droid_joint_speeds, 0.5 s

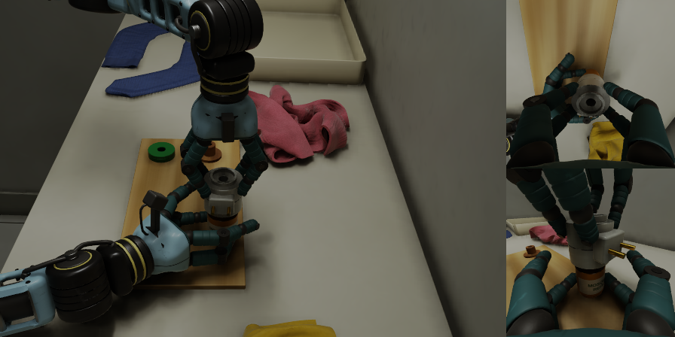R joints -3 -1 -16 99 -112 30 -160, 536 15 51, 72 69 -7, 69 -72 0, 105, tips 19 -63 132, 19 58 132, -19 25 130, -19 -26 130. L joints 82 10 -78 66 -101 96 64, 540 20 113, 0 -1 -100, 99 16 0, 31, tips 19 24 130, 19 -23 130, -19 -26 130, -19 24 130. Torso joints 649. Camera 561 -605 587, 3 81 -59, 100 0 4

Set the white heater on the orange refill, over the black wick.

[0.00, 0.00, 0.00, 0.00, 0.00, 0.00, 0.00, 0.06, 0.000, 0.000, 0.000, 0.000, 0.000, 0.000, 0.000, 0.000, 0.000, 0.000, 0.000, 0.000, 0.06, -0.02, -0.09, -0.05, 0.09, -0.03, -2.10, 0.85, 0.001, 0.001, 0.002, 0.000, 0.000, 0.000, 0.000, 0.000, 0.000, 0.000, 0.000, 0.000, 0.000]
